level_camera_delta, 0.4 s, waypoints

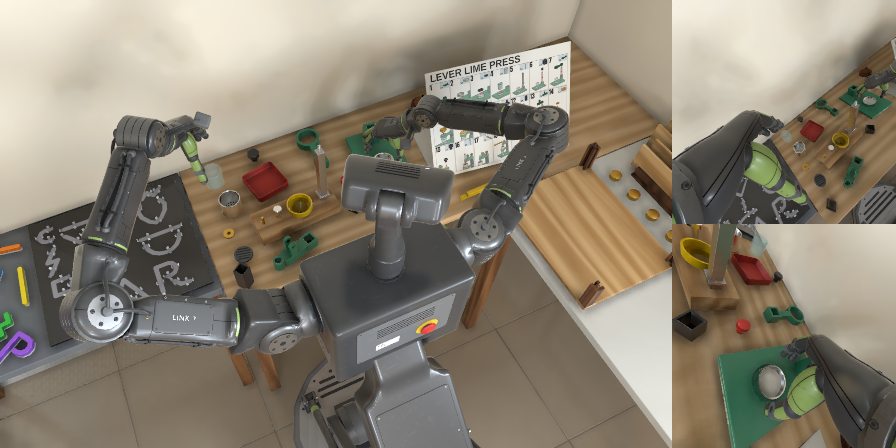R 101 1242 1072, 0 100 2, -90 -1 43, 77, tips 15 1 124, 24 92 126, 6 93 125, -10 40 62, -21 39 56. L -296 897 774, 26 97 4, 15 0 -99, 96, tips 15 12 123, 21 -106 124, 4 -106 125, -13 -107 122, -28 -104 102. Base. Camera 1309, -2 83 56, 100 3 0

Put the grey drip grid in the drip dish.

R500485499499500500499t500501500i500500500m500500500r500500503l500500502 L500500500 B500500500
